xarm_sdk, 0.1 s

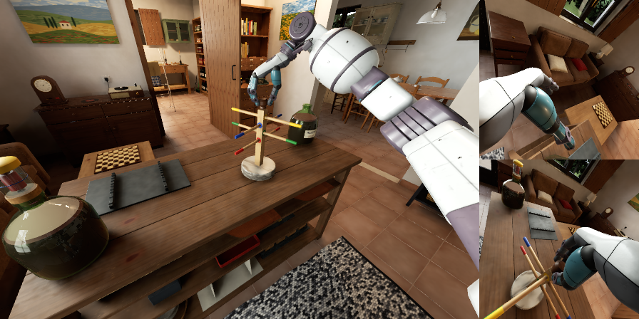R 831 -436 344, 0 0 -100, 55 83 0, 26, tips 21 35 153, 33 81 154, 9 82 154. L 649 532 358, 78 -36 -51, -23 -92 31, 119, tips 21 14 152, 30 -130 154, 6 -130 154. Base. Camera 244 -39 522, 75 -37 -55, -44 -90 0
right.set_servo_cartesian([830.7, -435.8, 344.3, 179.9, 0.0, 146.5])
right.set_gripper_position(186)
right.move_thumb(21.1, 35.1, 152.6)
right.move_index(33.3, 80.8, 154.2)
right.move_middle(9.0, 82.4, 154.3)
left.set_servo_cartesian([649.0, 532.4, 358.5, 148.3, -53.4, 12.6])
left.set_gripper_position(850)
left.move_thumb(21.4, 13.5, 151.9)
left.move_index(29.9, -129.6, 153.6)
left.move_middle(5.8, -130.1, 154.5)
base.move(0.0, 0.0, 0.0)

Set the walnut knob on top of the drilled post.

right.set_servo_cartesian([829.8, -434.8, 343.3, 180.0, -0.2, 134.7])
right.set_gripper_position(79)
right.move_thumb(23.1, 58.1, 145.1)
right.move_index(31.4, 70.6, 151.2)
right.move_middle(8.9, 70.3, 150.1)
left.set_servo_cartesian([648.8, 532.6, 358.6, 148.3, -53.4, 12.6])
left.move_index(29.9, -129.5, 153.6)
left.move_middle(5.8, -130.0, 154.5)
base.move(0.0, -0.1, 0.0)
